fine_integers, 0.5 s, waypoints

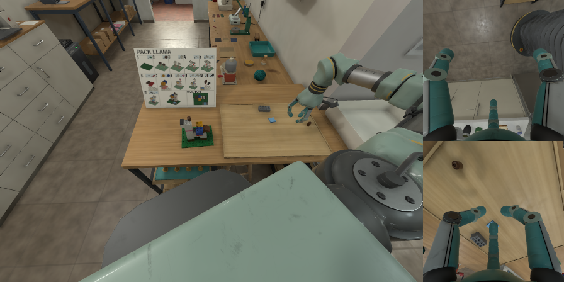R 328 -620 935, 0 1 -100, -1 100 1, 32, tips 0 -24 146, 21 12 147, -20 12 146. L 290 448 1167, 0 0 -100, 0 -100 0, 142, tips 0 82 147, 71 -41 147, -71 -41 147. Base. Head -27 56. Camera 86 -33 1437, 50 -25 -83, -45 -89 0
32799,-61999,93466,224,-31382,-136,3173,0,-2412,14643,2063,1175,14657,-2048,1200,14647,29027,44759,116697,31401,12,-24,14210,0,8201,14657,7110,-4104,14653,-7109,-4104,14653,0,0,0,-4681,9778

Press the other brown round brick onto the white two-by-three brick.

28831,-72783,89640,-207,-31389,-6,3227,0,-2323,14603,2039,1150,14646,-2143,1161,14645,29053,44795,116682,31384,7,-31,14210,0,8201,14656,7110,-4104,14652,-7110,-4105,14653,-2,-10,-2,-4675,9778
